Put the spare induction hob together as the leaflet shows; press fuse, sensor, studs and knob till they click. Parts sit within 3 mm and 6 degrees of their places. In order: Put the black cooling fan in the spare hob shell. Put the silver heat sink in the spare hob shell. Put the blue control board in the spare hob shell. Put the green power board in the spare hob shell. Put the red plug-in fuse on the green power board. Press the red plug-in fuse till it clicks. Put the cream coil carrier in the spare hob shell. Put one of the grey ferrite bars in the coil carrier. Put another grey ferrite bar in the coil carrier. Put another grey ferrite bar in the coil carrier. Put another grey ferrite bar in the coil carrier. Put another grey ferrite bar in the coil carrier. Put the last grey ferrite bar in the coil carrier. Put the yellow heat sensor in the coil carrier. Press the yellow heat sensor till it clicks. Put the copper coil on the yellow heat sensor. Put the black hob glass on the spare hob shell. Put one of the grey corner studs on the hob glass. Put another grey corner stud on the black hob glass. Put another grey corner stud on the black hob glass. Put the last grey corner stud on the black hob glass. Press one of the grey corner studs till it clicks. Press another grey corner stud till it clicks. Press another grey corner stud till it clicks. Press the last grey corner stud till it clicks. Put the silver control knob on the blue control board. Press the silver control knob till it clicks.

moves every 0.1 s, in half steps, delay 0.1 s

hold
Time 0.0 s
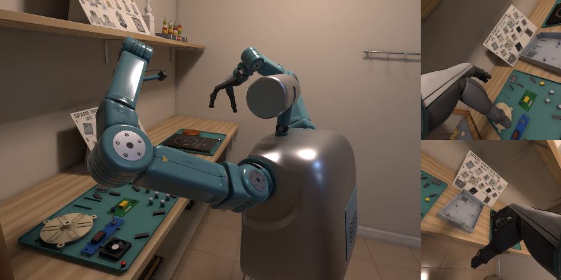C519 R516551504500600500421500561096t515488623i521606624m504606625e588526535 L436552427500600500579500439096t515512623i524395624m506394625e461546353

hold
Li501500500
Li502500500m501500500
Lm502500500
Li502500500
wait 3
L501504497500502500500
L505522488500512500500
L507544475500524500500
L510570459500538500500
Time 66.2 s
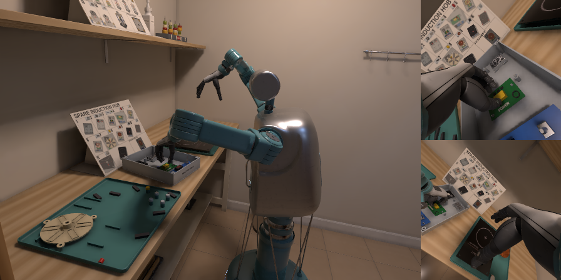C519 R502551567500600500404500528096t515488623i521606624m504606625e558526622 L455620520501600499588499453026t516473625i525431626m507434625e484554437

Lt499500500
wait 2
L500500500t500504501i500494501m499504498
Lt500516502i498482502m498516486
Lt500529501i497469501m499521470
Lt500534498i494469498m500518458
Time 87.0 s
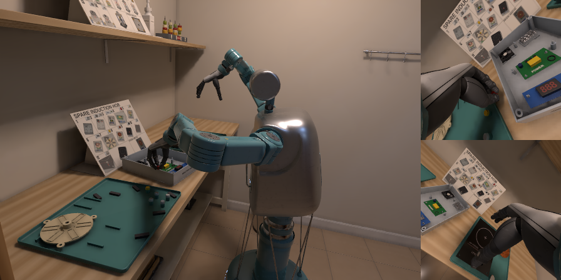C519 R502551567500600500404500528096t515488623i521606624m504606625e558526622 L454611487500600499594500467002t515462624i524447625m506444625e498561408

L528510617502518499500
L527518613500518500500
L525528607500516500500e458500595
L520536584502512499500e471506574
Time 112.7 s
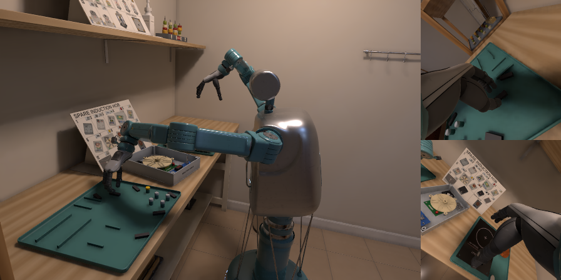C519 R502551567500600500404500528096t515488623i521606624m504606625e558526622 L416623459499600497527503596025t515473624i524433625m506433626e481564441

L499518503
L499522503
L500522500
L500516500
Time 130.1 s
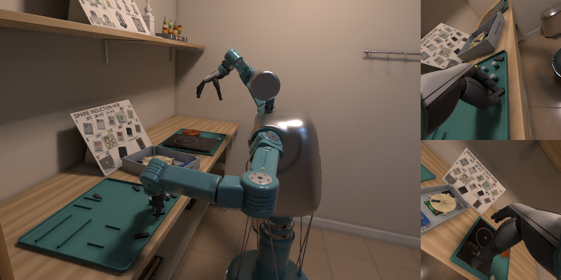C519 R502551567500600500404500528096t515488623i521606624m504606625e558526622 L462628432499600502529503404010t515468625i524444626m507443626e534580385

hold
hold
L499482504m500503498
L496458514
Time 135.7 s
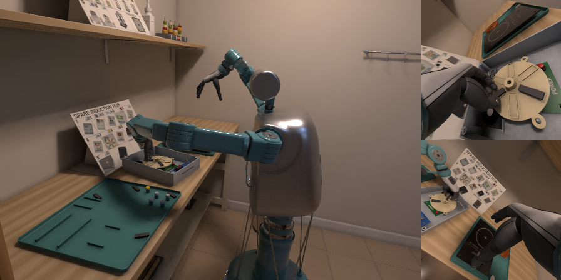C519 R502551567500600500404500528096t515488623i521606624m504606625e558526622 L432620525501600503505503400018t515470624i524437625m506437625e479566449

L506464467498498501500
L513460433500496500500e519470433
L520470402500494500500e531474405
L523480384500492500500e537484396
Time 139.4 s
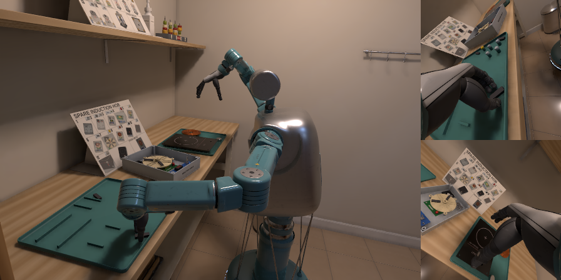C519 R502551567500600500404500528096t515488623i521606624m504606625e558526622 L455628403499600503531503405025t515473624i524433625m506434625e529577387

hold
Lt500496500i500504500m500505500
hold
Li500504500m500505500
Lt500496500i500504500m500505500
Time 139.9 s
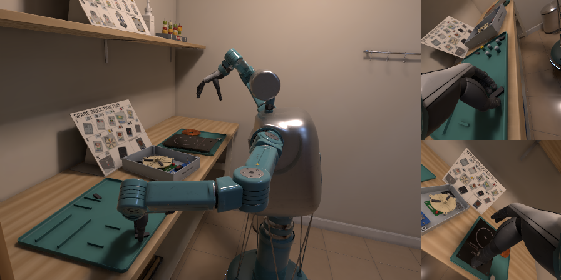C519 R502551567500600500404500528096t515488623i521606624m504606625e558526622 L455628403500600503531503405018t515470624i524437625m506438625e529577387

Li500504500m500505500
Lt500497500i500504500m500505500
Lt500496500i500504500m500505500
Lt500501500i500504500m500501500
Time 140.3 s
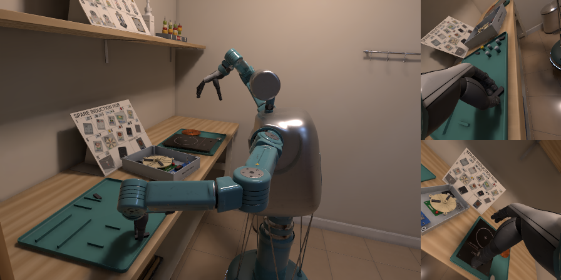C519 R502551567500600500404500528096t515488623i521606624m504606625e558526622 L455628403499600503531503405012t515468624i524440625m506443626e529577387

Li500505500
Lt500496499i499501500m500503499
Lt500492498i499501499m500504498
L500502500t501491498
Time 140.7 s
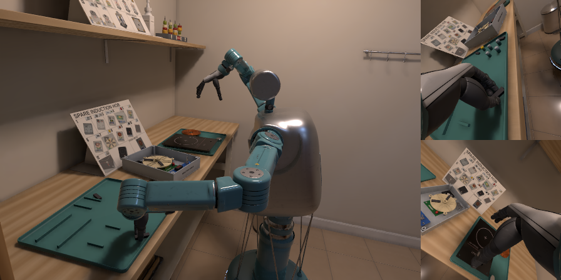C519 R502551567500600500404500528096t515488623i521606624m504606625e558526622 L455628403499600503531503405010t515468624i524442626m507444626e529577387

Li499502499m500504498
hold
hold
L499482504
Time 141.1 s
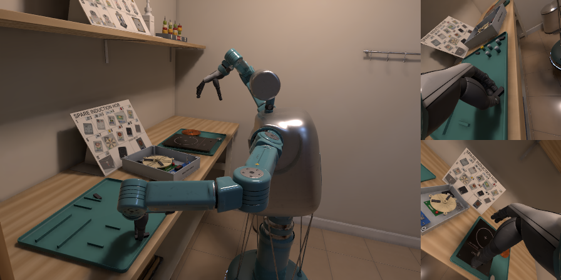C519 R502551567500600500404500528096t515488623i521606624m504606625e558526622 L455628403499600503531503405010t515467624i523442625m507444625e529577387

L500458515500502500500
L498440542500504500500
L498434574500506500500
L498444601500508500500
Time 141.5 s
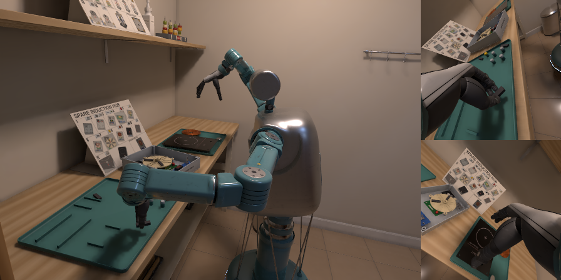C519 R502551567500600500404500528096t515488623i521606624m504606625e558526622 L455617412499600502529503404010t516467624i523442625m507444625e528576387

L498462616500510500500
L498478622500512500500
L499488624502512499500
L499496624502510499500
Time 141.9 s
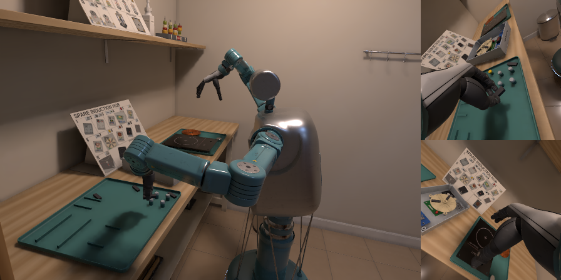C519 R502551567500600500404500528096t515488623i521606624m504606625e558526622 L454611434500600502522502402010t516467624i523442625m507444625e524574388

L499500624502510499500e451480524
L497500625503512501500e443474532
L497498625501512502500t499493498i500503499e441472539
L497500625500510500500e436476549
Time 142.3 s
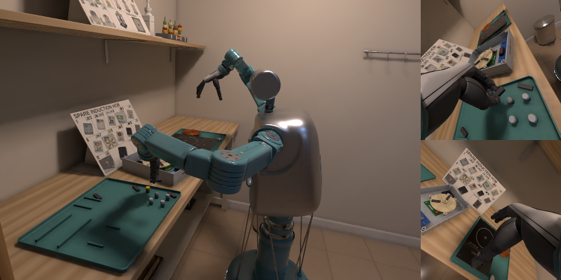C519 R502551567500600500404500528096t515488623i521606624m504606625e558526622 L454611464500600502513502401010t516467624i523442625m507444625e510568396

L499500626502510499500e436476556
L499500624503510501500e436474564
L499500624503510501500
L497504625500510500500
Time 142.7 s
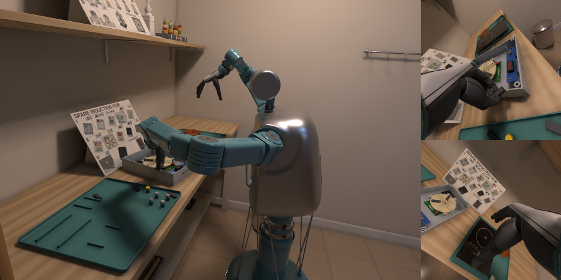C519 R502551567500600500404500528096t515488623i521606624m504606625e558526622 L454611491500600502505502400009t515467624i524442625m507444625e496563410

L497506625500512500500
L496510621503510501500e447490594
L497516612503510501500e457496591
L500522588501508502500e469502575
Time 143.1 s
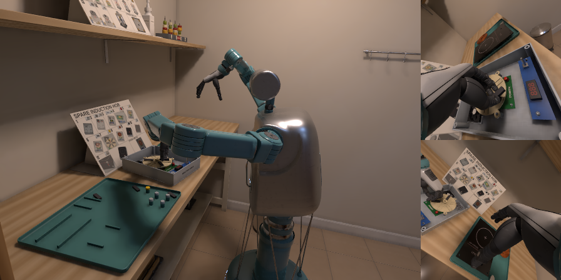C519 R502551567500600500404500528096t515488623i521606624m504606625e558526622 L453613515500600502498502400009t515467624i524442625m507444625e487561426

L499524559e480510550
L499520530502502499500e490506528
L500514513e495506512
L499510504
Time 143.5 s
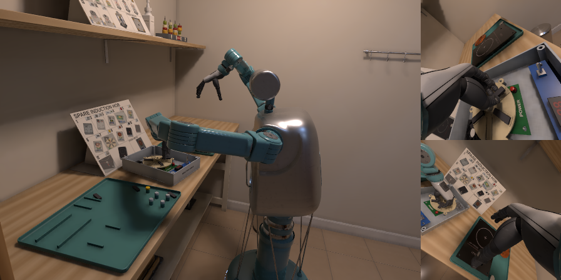C519 R502551567500600500404500528096t515488623i521606624m504606625e558526622 L453618526501600503495503400009t515467624i524442625m507444625e482563438

hold
hold
hold
L499500498
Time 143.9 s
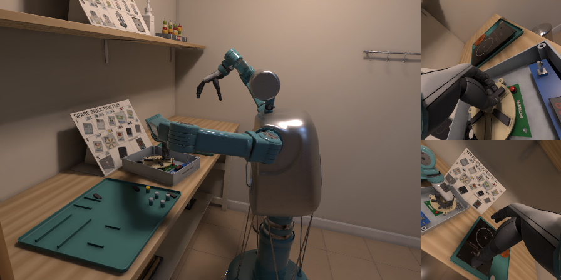C519 R502551567500600500404500528096t515488623i521606624m504606625e558526622 L453618526501600503495503400009t515467624i524442625m507444625e482563438

hold
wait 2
L499502498500502500500
L499504496
L499504496500502500500
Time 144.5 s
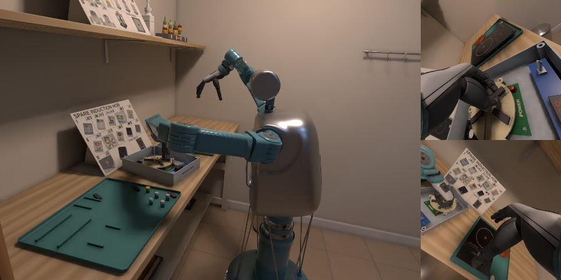C519 R502551567500600500404500528096t515488623i521606624m504606625e558526622 L453619526501600503494503400009t515467624i524442625m507444625e482564438

L501504497
hold
L500504500
L500506500
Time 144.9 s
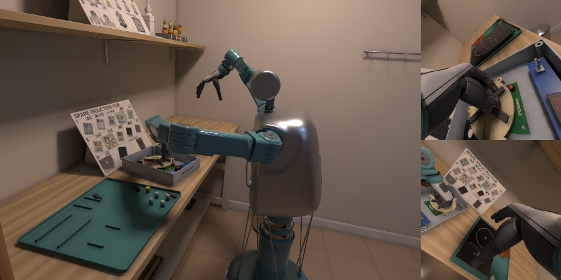C519 R502551567500600500404500528096t515488623i521606624m504606625e558526622 L453619526501600503493503400009t515467624i524442625m507444625e482564438

L501506502
L501504504t501493498
L499502504
hold
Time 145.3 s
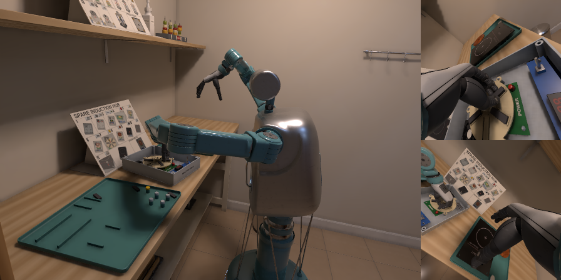C519 R502551567500600500404500528096t515488623i521606624m504606625e558526622 L453620526501600503493503400009t515467624i524442625m507444625e481565438

hold
hold
hold
Lt500497499i500501499m500502499
Lt501500500i500501500m500501500
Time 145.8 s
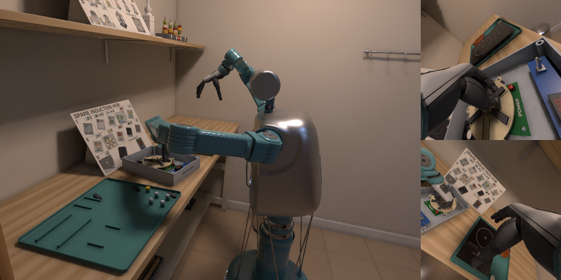C519 R502551567500600500404500528096t515488623i521606624m504606625e558526622 L453620526501600503493503400010t515468624i524442625m507444625e481565438

Lt500501500i500499500m500499500
Lt500501500i500498500m500498500
Lt500502500i500497500m500497500
Lt500503500i500497500m500497500
